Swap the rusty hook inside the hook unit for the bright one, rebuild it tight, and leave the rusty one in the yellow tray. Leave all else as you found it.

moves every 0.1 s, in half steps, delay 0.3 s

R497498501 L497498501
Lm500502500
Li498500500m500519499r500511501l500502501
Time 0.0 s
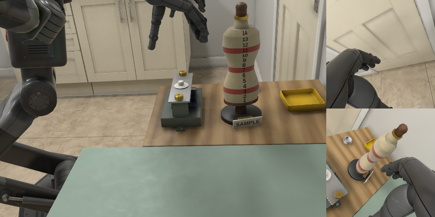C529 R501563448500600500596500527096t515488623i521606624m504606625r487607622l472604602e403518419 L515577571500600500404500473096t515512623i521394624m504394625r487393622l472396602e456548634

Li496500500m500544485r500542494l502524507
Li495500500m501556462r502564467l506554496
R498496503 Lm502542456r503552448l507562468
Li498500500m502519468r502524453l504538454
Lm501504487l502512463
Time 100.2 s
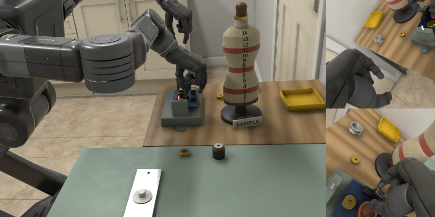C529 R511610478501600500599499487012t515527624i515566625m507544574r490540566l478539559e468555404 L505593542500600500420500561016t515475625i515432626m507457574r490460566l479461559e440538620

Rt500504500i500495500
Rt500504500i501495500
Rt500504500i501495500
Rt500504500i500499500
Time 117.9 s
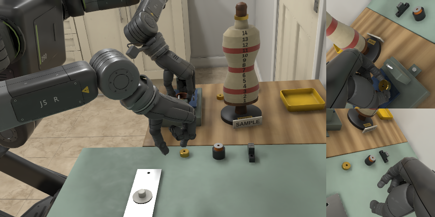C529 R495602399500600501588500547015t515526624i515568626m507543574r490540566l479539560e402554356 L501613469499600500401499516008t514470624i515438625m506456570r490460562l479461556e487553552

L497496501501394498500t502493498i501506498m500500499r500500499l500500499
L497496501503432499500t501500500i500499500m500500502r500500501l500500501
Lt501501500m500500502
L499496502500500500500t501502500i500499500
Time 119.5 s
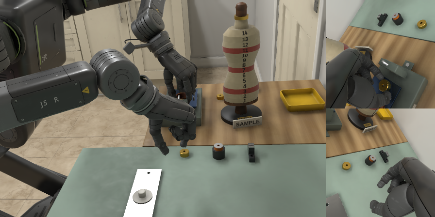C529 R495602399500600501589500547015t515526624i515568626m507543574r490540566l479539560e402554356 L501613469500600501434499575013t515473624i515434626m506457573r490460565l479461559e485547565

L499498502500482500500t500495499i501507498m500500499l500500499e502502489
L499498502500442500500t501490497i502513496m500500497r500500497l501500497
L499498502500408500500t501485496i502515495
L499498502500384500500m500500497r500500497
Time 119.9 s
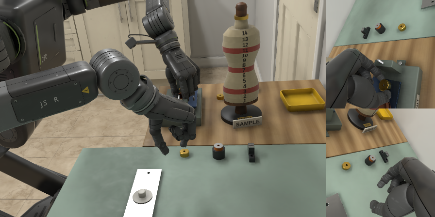C529 R495601399500600501589500547015t515526624i515568626m507543574r490540566l479539560e402554356 L501613469500600501444499583010t515472624i515437626m506457574r490460566l478461560e485547567

L499498502500374500500i503516495m500500497r500500497l501500497
L499496502501370498500t502486496i503515495m500500497e506514384
L499496502501370498500i502515495m500500497r500500497
L497498501501370498500m500500497r500500497l500500498e491508382
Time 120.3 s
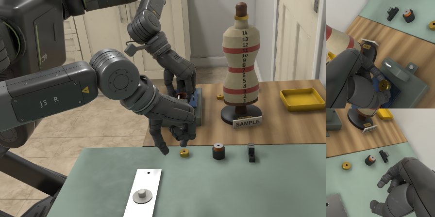C529 R495602399500600501588500547015t515526624i515568626m507543574r490540566l479539560e402554356 L501613469499600500405499530008t514470624i516438625m506456570r490460562l479461556e487550555

L497498501501374498500t503488497i501511497e485502392
L497496501503406499500t501495499i501504499m500500501r500500501l500500499
L497496501502444501500t500501500i501500500l500500501
L497498501500484500500t500502500i501499500
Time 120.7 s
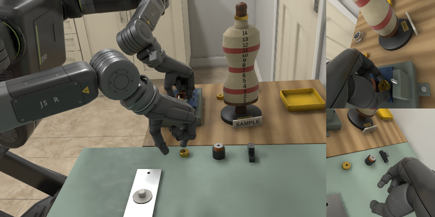C529 R495601399500600501588500547015t515526624i515568626m507543574r490540566l479539560e403554356 L501613469500600499413499450008t514471624i515439625m507456567r490460559l479461554e486552535

L499498502500510500500t501502500i501499500
L499498502500554500500t501503500i500498500e505468529
L499498502500594500500
L498498503500620500500t500501500e511456592
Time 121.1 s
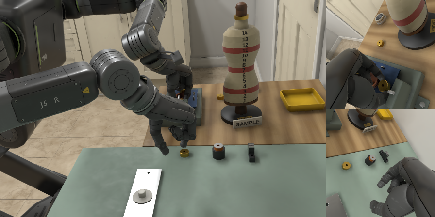C529 R495602399500600501588500547015t515526624i515568626m507543574r490540566l479539560e403554356 L501613469500600500426500433011t513472624i516436626m507456568r491460561l479461554e485553530

L497498505500628500500i500498499m500500502r500500502l500500502
L498496503500628500500t501499500i499499499l500500503e501480612
L499496502500628500500m500500502r500499503
L499498502499622502500m500500502r500500502e490492600
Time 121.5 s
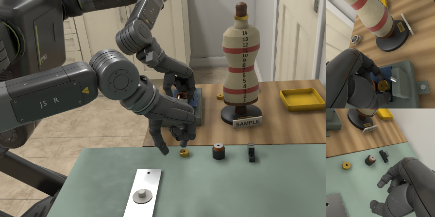C529 R495602399500600501588500547015t515526624i515568626m507543574r490540566l479539560e403554356 L501613469500600500400500494014t514474624i516434626m507456569r491460561l479461555e487546544

L498500503499614502500m500500502r500500502l500500502
L499498502497594501500t501495500i500503500m500500503r499500502l500500502
L500496500497560501500
L502496501497530501500i500504500r500500501e497496512
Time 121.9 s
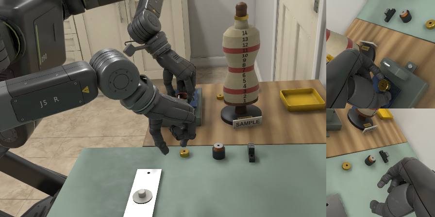C529 R495601399500600501589500547015t515526624i515568626m507543574r490540566l479539560e402554356 L501613469500600502427499568013t514473624i515433625m507457572r491460564l478461558e485544563

Lt500499500i499500500
Lt500494498i501505498r500500499l501500499
L499498502500500500500t500489497i502510497m500500497r500500497l501500497
Lt500487496i502512496
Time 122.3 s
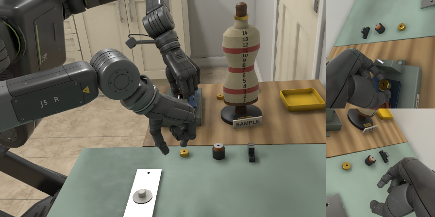C529 R495602399500600501588500547015t515526624i515568626m507543574r490540566l479539560e402554356 L501613469500600500448500586010t515471625i515436625m507457574r490460566l478461559e484544567

Lt500487496m500500497r500500497
Lt500486496i502512497m500500497r500500497l501500498
L497496501500492500500t500491498i501508498m500500497l501499498
L497498501500478500500t500495499i501504499m500500497r500500497l500499498
L497498501500444500500m500500497l500500498e507536481
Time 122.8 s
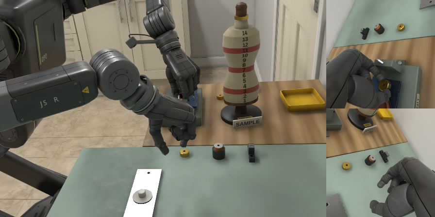C529 R495602399500600501589500547015t515526624i515568626m507543574r490540566l479539560e402554356 L501613469500600500449500586008t515469624i515437625m507456570r490460562l479461556e484544567

L499498502500408500500m500500497r500499498l500500498
L499498502500382500500t501493498i500505499m500499498l500499498
L500496500501372498500t502492498i501507498m500499498r500499499
L500496500501370498500t502490498i501508498m500499498r499499498
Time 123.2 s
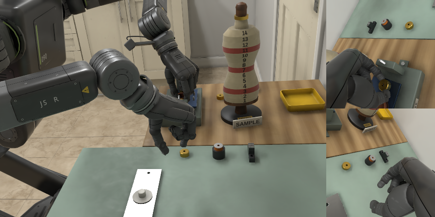C529 R495601399500600501589500547015t515526624i515568626m507543574r490540566l479539560e402554356 L501613469499600500424499565009t514470624i516436625m507456566r490460559l479460553e485548564

L500498500501370498500t503489497i501509497l500499499e499520380
L499498502501368498500t503487496i501510497e491512382
L499496502501374498500t503489497i501508498r500499499
L499496502503404499500t501496499i500503499e486514423
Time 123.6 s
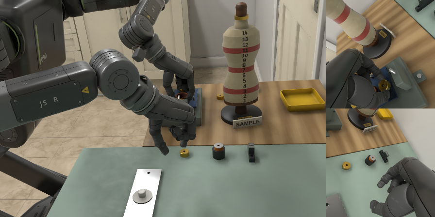C529 R495602399500600501589500547015t515526624i515568626m507543574r490540566l479539560e403554356 L501613469499600499401499489009t513470624i516437625m507455564r490458557l478459552e487552545

L499498502503444499500t500501500i501500500r500500501l500501501
L499498502500482500500t500502500i500499500r500501501
L498496503500510500500t501502500i501498500
L499496502500552500500i500499500e506462532
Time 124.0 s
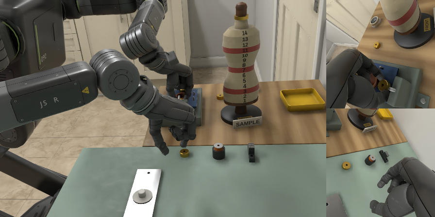C529 R495602399500600501588500547015t515526624i515568626m507543574r490540566l479539560e403554356 L501613469500600500427500432010t513470624i515436625m507455564r490458557l478458551e485555530

L499498502500594500500e510444560
L498498503500620500500t500502500m500500501r500500501
L497498505500628500500m500501502l501500501
L498498503500630500500m500501503r500500502
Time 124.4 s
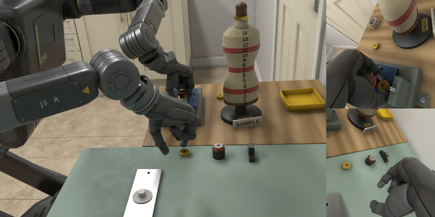C529 R495602399500600501588500547015t515526624i515568626m507543574r490540566l479539560e403554356 L501613469500600500411500454012t513472624i516435625m507455564r490459558l478459552e486549535

L499498502500630500500t501500500i499499500m500501505r500500503l500500502
L499498502500622500500m499500506r500500504e491500602
L499496502497612501500m499500506l501502503
L499496502497592501500t501495500i500503500m499500505r500501505l501502505
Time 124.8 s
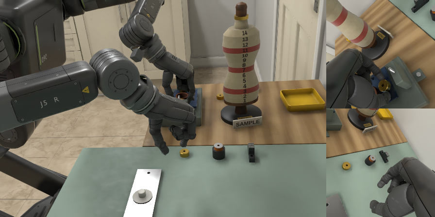C529 R495601399500600501588500547015t515526624i515568626m507543574r490540566l479539560e403554356 L501613469500600501406499535013t513474624i516435625m507456567r490459560l478459554e487547555

L501496503497562501500e494496529
L501498503498530499500i500504500m500500502l500500503
L499498502498502499500t500499500i500501500
L497498501500470500500t501494498i501506498m500500499r500500499l500500499
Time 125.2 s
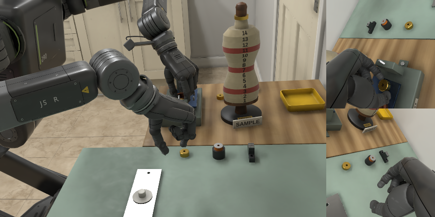C529 R495602399500600501589500547015t515526624i515568626m507543574r490540566l479539560e402554356 L501613469500600501444499583010t515471624i515435625m506457573r490460565l479461558e485546567

L499498502499430502500t500493498i501507498m500500497r500500497l501500497
L499498502500398500500t500494499i500505499
L500498500500380500500t501493499i501507499m500500497r500500497l501499497
L500498500501372498500t502492498i501508498m500500497r500500497
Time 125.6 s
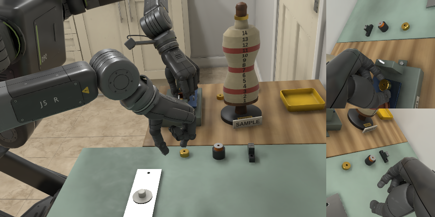C529 R495602399500600501589500547015t515526624i515568626m507543574r490540566l479539560e402554356 L501613469500600501432499574008t514470624i516436625m506457573r490460565l479461558e485547565

L499498502501370498500t502490497i501509497m500500497l500500498e503516384
L499498502501368498500t503488497i501510497m500500497r500500497l500500498
L499498502501368498500t503486496i501510497m500500497l500500498e489508385
L499498502501380498500t502491498i501507498m500500499
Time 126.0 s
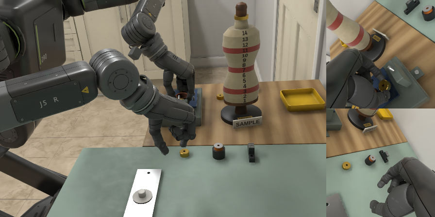C529 R495602399500600501588500547015t515526624i515568626m507543574r490540566l479539560e403554356 L501613469499600500400499504008t514470624i516438625m506456569r490460561l479460555e487550548

L499496502501416498500t501498500i501502500m500500501r500500501l500500501
L499498502500456500500t500501500i500499500m500500502
L498498503500492500500t501502500i500499500
R498496503 L499498502500522500500t501502500i500499500e502486508
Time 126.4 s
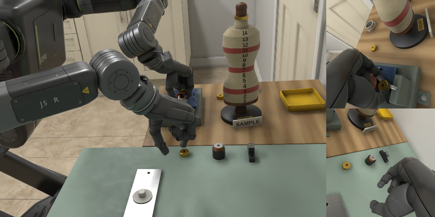C529 R495602399500600501588500547015t515526624i515568626m507543574r490540566l479539560e403554356 L501613469500600500424500435009t513470624i515437625m506456567r490460559l479460553e485553531

L499498502500566500500i500499500e506464539
L499498502500602500500
L498496503500624500500e509462595
L498498503500630500500m500500501r500500501l501500501
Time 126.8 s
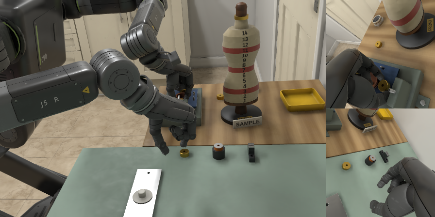C529 R495602399500600501588500547015t515526624i515568626m507543574r490540566l479539560e403554356 L501613469500600500418500443012t514473624i516435625m506456569r490460561l479460555e486551532

L498496503500630500500r500500502e500484610
L498498503500628500500m500500502l500500502
L499496502498620499500i500499500e490492592
L497498501499610502500t501498500i499501500m500500505r500500504l500501504
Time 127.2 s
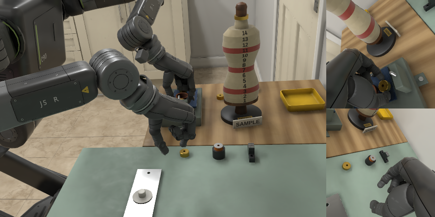C529 R495602399500600501588500547015t515526624i515568626m507543574r490540566l479539560e403554356 L501613469499600501402499522012t514473624i516435625m506456569r490460562l479460555e487545551

L499496502497582501500t502494500i500504500
L500496500497552501500
L501498503497516501500t500498500i500503500
L499498502500492500500t500495498i501505498m500500499r500500499
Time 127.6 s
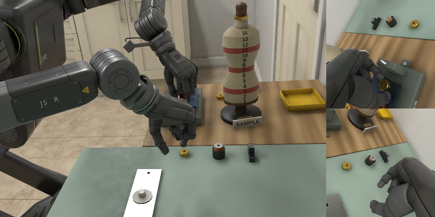C529 R495601399500600501588500547015t515526624i515568626m507543574r490540566l479539560e402554356 L501613469500600501440499580010t514471624i515435626m506457573r490460565l479461559e485544565

L499500502500452500500t500490497i501510497m500500497r500500497l500499498e506530483
L499498502500414500500t500485495i502514495l501500497e511544460
L499498502498384499500t501486496m500500497r500500497l501500497
L500496500498374499500i502514496m500500497r500500497l501499497
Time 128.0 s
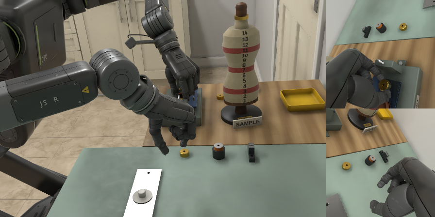C529 R495601399500600501588500547015t515526624i515568626m507543574r490540566l479539560e402554356 L501613469500600501439499579008t515470624i516437625m506456573r490460565l479461559e485545566

L500496500501370498500m500500497r500500497l501500497e508512385
L500496500501370498500t502486496m500500497r500500497l500500498
L499498502501370498500i502513496m500500497r500500497l500500498e493508383
L499498502500372500500t503487496i502511496
